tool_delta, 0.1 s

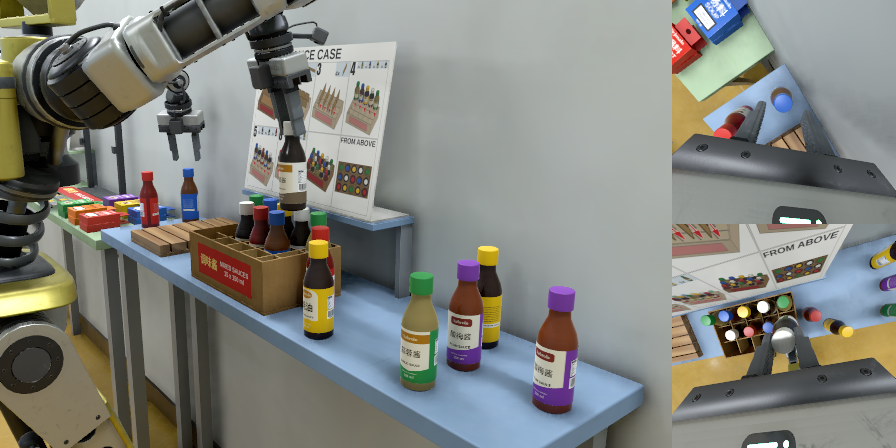R -74 80 1057, 21 97 16, 62 0 -79, 28. L -402 204 1671, 4 97 26, 99 0 -12, 50. Base. Camera 390, 0 23 97, 100 0 0

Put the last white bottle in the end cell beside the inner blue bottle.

R494501521500500500472 L500500500 B500500500
